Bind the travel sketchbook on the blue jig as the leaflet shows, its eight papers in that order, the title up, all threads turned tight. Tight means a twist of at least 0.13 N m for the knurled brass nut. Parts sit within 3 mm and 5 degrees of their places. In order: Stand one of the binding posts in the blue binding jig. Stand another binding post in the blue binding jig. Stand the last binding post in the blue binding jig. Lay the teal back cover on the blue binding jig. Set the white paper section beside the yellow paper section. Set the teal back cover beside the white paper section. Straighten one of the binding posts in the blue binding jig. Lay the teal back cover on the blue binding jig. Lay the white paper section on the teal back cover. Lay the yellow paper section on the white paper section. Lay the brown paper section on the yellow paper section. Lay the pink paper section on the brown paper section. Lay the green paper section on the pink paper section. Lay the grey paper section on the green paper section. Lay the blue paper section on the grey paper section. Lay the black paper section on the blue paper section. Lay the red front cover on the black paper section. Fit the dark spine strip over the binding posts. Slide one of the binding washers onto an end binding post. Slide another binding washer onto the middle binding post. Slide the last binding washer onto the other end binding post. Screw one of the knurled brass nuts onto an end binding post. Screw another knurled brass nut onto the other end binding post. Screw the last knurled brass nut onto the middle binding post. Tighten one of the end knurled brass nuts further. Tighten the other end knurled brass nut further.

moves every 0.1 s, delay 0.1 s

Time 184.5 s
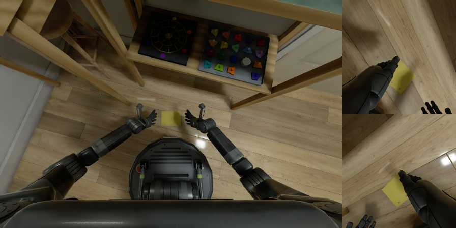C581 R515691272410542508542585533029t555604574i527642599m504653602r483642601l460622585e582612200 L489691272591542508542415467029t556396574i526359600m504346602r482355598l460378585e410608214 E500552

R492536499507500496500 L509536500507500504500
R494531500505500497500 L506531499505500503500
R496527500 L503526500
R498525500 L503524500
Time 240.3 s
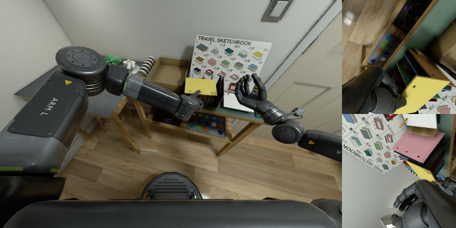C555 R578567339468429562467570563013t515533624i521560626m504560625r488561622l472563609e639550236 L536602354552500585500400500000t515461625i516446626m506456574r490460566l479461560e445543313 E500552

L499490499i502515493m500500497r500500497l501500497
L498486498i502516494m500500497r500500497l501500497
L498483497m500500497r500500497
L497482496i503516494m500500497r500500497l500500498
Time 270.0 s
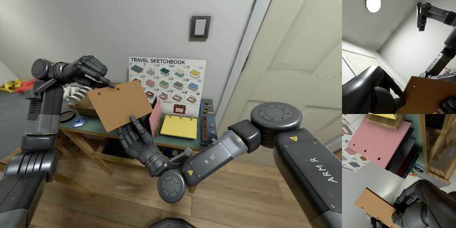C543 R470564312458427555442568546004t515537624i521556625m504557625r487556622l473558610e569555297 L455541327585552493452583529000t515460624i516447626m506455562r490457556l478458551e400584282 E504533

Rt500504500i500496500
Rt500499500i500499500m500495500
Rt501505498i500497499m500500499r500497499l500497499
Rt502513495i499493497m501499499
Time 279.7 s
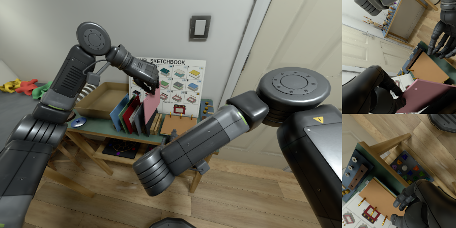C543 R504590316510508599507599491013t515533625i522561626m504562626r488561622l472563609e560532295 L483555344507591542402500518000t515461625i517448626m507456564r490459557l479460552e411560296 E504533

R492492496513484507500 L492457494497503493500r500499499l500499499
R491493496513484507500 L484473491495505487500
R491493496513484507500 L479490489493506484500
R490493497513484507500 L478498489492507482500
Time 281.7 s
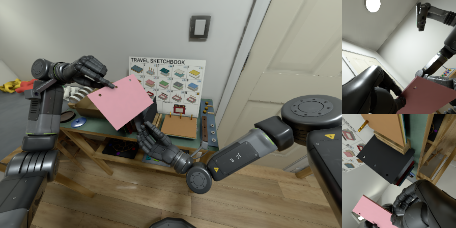C543 R481571312443430542443571542013t515533625i522561626m504560625r488561622l472563609e584547293 L454542327585552493452583529000t515460624i516448626m507455563r490457556l478458551e400585282 E504533

hold
Li501517493
hold
R496499501501500502500
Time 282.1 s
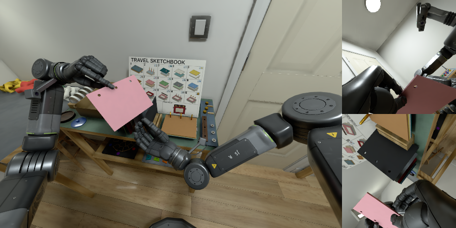C543 R479569313443429541443571542013t515533625i522561626m504560625r488561622l472563609e583546293 L455542327585552493452583529000t517460624i519447626m507455563r490457556l478458551e400585282 E504533

R487499503503501506500
R482497504503501507500
R483493505503501506500
R488488506e491508502
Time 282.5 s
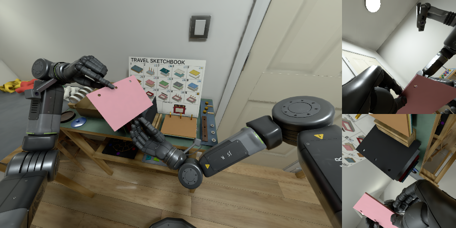C543 R475569314447425540439566544013t515533625i522561626m504560625r488561622l472563609e579550295 L454542327585552493452583529000t517460624i519447626m507455563r490457556l478458551e400585282 E504533

R491487506e497506501
R494489504e500504500
R497493501500500500500e499501500
hold
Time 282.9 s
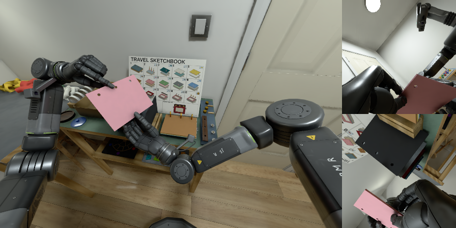C543 R471565316449423539438564545013t515533625i522561626m504560625r488561622l472563609e577552295 L455541326585552493452583529000t518460624i519447626m507455563r490457556l478458551e400584282 E504533

R501499498
Rt500506500i499494500m500495500r500495500l500496501
hold
Rt500506500i500493500m500495500r500494500l500495500
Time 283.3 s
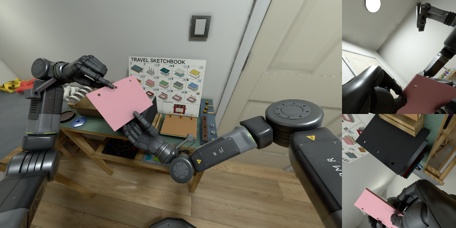C543 R471564317449423539438564545011t515534625i521560626m504560625r488560622l472562609e577552295 L455541327585552493452583529000t518460624i519447626m507455563r490457556l478458551e400584282 E504533

Rt500506500i500493500m500495500r500494500l500494500
Rt500501500m500495500r500495500l500494500 Lt501492497i500509497
Rt501508497i499495498m500498499r500494500l500493500 Lt501500500i500501500
Rt502517493i499492496m500498498 Lt500501500i500499500
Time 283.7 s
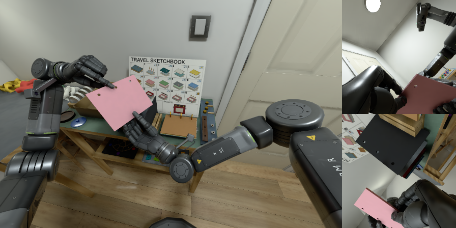C543 R471564316449423539438564545001t515538626i521554626m504554626r488553622l472555610e577552295 L455541327585552493452583529000t518460624i519447626m507455563r490457556l478458551e400584282 E504533

Rt502524490i499491495m500498497r500497498 Lt500502500i500499500
Rt502521491i499489495m500497498r500496498 Lt500502500i500498500
Rt501520492i499486495m500496498l501499500 Lt500502500i500498500
Rr501498499 Lt500503500i500497500
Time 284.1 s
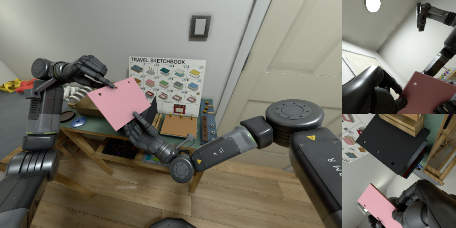C543 R471564316449423539438564545000t516541624i520555626m504553625r487550622l472550609e577552295 L455541327585552493452583529000t517463624i519445627m507455563r490457556l478458551e400584282 E504533

Ri500485494r501498499 Lt499502500i499496500m500501503r500502502l500501502
Li498498499m500501507r500503504l501502503
Lt498500500i498499499m500502507r500502507l501502506
R505503496499502500500 L498494502m500500506l500501503
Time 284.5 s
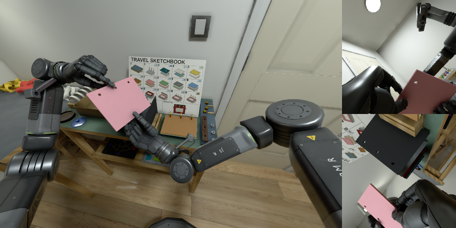C543 R471564316449423539438564545000t516541624i521554626m504553624r488550622l473550609e577552295 L455541327585552493452583529002t517465624i518441626m507456566r490459558l478459553e400584282 E504533

R512512491498504498500 L492485507501499502500i499500500m500500502r500500503
R516514488495508496500 L489484512503498506500m500500502r500500502l500500502
R514508489493513494500 L493493513505496512500m500500502r500500502
R510500491491516493500 L498504513507494516500
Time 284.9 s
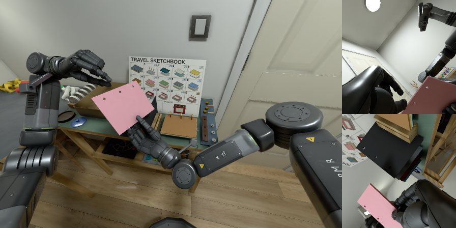C543 R474568314449426544442567546000t516541624i521554626m504553624r488550622l473550609e579554295 L452538329584555494449581530001t515465624i516441626m507457572r490460563l478460556e400580285 E504533

R508497492491517492500e489506503 L500510512508493517500m499499502r500500502l500500502
R508496493490517491500e487506503 L500512512508492517500
R509496493490517491500 L502513511508493518500
R508495493490517491500 L502513511508493518500
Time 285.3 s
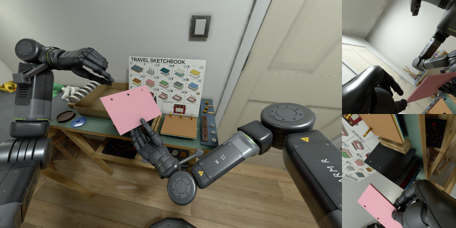C543 R478569312453437562459578548000t516541624i521554626m504553624r488550622l473550609e575555296 L451542335571570506432566531001t515465624i516441626m506456574r490460566l478460559e399573286 E504533

R508496493491517492500 L502512511508493518500l501501500
R507496494490517492500t500520492m501497499r500498499 L502513512508493518500
R508496494490517492500 L502513511508493518500
R507495494490517492500 L503513511508493517500e496491499
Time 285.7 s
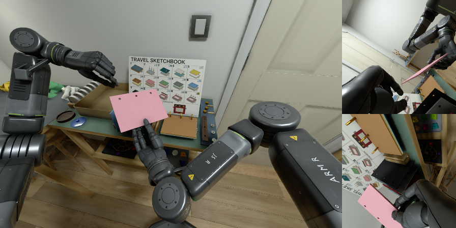C543 R481568311462452579480587544000t516541624i521554626m504553625r487550622l473550609e566555297 L450548340551584520415544530002t515465624i516441626m506456574r490460566l479461559e398569287 E504533

R507496494491517492500e471498501 L503513511508493517500
R506496494491517492500e468471499 L503514511508493517500
R506496495491517492500e467442495 L502516511508493517500
R507494495491517492500e468432490 L503522510507493516500
